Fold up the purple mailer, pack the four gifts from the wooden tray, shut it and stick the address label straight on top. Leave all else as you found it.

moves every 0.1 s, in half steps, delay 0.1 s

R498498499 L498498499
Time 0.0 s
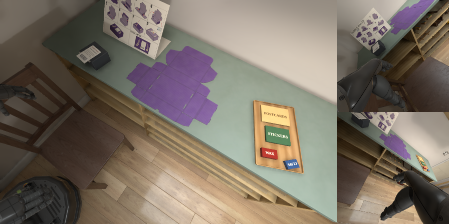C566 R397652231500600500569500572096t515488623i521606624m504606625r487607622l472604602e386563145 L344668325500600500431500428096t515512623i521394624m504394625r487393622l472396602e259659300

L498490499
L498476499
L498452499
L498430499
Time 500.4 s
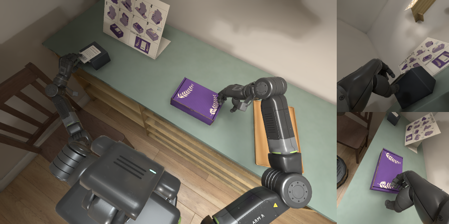C566 R572661326513598484437521575043t515517625i521576626m504575625r488576622l473578610e593631245 L385683406536529589479595477010t515471625i515436626m506456575r490460566l479461560e398711295

Lt499495500i500505500
Lt500495500i501505500
Lt500495500i501506500
Lt500495500i500506500
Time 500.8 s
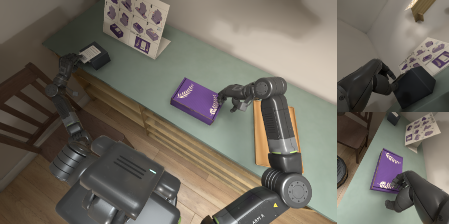C566 R572661326513598484437521575043t515517625i521576626m504575625r488576622l473578610e593631245 L385683406536529589479595477000t515465625i516442626m506456575r490460566l479461560e398711295

Lt500495500i500506500
Lt500495500
Lt500496498i501505498m500500499l500500499
Lt501491496i502510496m500500497r500500498l500500498
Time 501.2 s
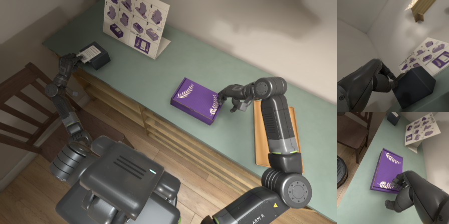C566 R572661326513598484437521575043t515517625i521576626m504575625r488576622l473578610e593631245 L385683406536529589479595477000t515461625i516446626m506456575r490460566l479461560e398711295

Lt502486494i503515494r500500497l500500497
Lm500500497l501500497
Lm500500497r500500497
Lt501487495m500500497r500500497l501499497
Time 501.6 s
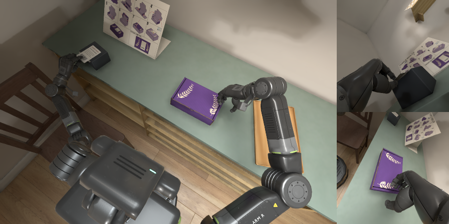C566 R572661326513598484437521575043t515517625i521576626m504575625r488576622l473578610e593631245 L385683406536529589479595477000t516459624i518448626m506456571r491460563l479461557e398711295

Lm500500497
Lm500500497r499500497l500500498
Lm500500497l500500498
Lm500500497r500499497l500500498
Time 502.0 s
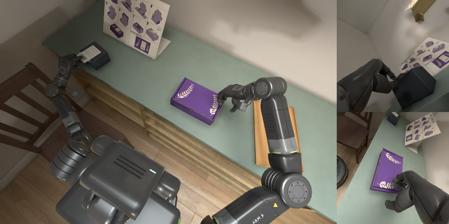C566 R572661326513598484437521575043t515517625i521576626m504575625r488576622l473578610e593631245 L385683406535529589479595477000t516459624i518448626m506456567r490460560l479460554e398711295

hold
Lm500499498r500499498l500499499
hold
hold
Lm500499499r499499499l500499499
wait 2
Li501515494r500498499
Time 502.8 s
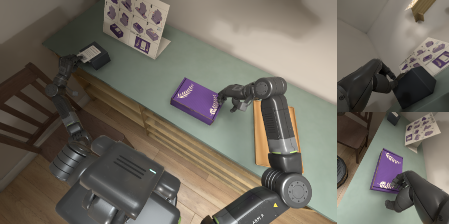C566 R572661326513598484437521575043t515517625i521576626m504575625r488576622l473578610e593631245 L385683406535529589479595477000t516459624i518448626m506454563r490458556l478458551e398711295

L503496497
L503492497
L503490497
L503486497t503488496i503514494
L503482497
